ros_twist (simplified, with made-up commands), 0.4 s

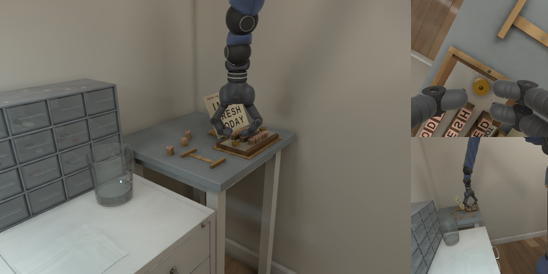R 20 -903 60, -1 0 -100, 83 -55 -1, 26, tips 0 -25 159, 15 24 160, -15 23 160. Base. Camera 445 -89 409, -34 -87 -36, -93 37 -1

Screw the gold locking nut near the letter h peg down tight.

twist: {linear: {x: -0.004, y: 0.000, z: -0.028}, angular: {x: 0.00, y: 0.00, z: 0.00}}
gripper: {position: 0.026}
thumb: {thumb_x: 0.000, thumb_y: 0.000, thumb_z: 0.000}
index: {index_x: 0.000, index_y: 0.000, index_z: 0.000}
middle: {middle_x: 0.000, middle_y: 0.000, middle_z: 0.000}
cmd_vel: {linear: {x: 0.000, y: 0.000}, angular: {z: 0.000}}
